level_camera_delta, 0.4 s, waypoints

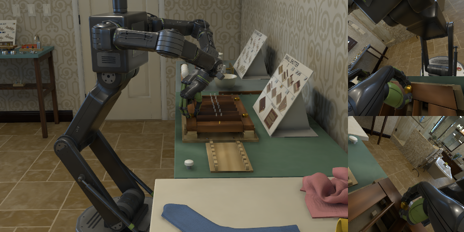R 61 522 1687, -1 100 -1, -93 -1 -37, 17, tips 15 29 124, 24 61 125, 6 61 126, -10 41 57, -21 40 52. L 64 522 1942, -1 100 0, 82 1 57, 17, tips 14 -30 124, 24 -63 125, 6 -62 125, -10 -41 57, -22 -42 51. Base. Camera 588, -1 30 95, 100 2 0

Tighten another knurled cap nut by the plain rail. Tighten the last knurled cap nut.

R500500499501604500485t502517495i499492498m500491496r499501499l500500500 L498500499500605501485t501485496i499508498m500506498r500498499l500500500 B500500500
